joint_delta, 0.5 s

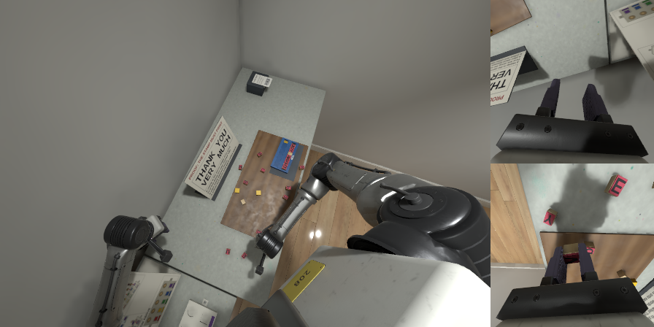R joints 23 28 -105 107 18 -75 148, 122 -84 95, -2 -1 -100, 76 65 -2, 23. L joints 22 34 -43 115 41 -105 51, 400 190 298, 0 0 -100, 0 100 0, 40. Torso joints 723. Base. Head -40 69. Camera 203 -36 966, 28 -23 -93, -64 -77 0

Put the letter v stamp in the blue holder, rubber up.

R589645534485639614402477 B500500500
